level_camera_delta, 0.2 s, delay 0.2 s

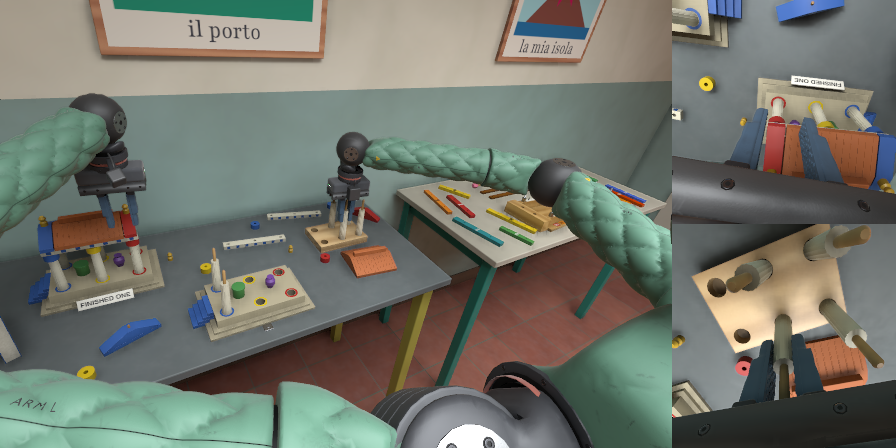R 79 555 931, 0 100 0, 92 0 38, 16. L -399 440 653, 0 100 0, -92 0 -38, 32. Camera 651, 5 53 85, 100 -9 0

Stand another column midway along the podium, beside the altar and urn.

R466455445500500500484 L500500499
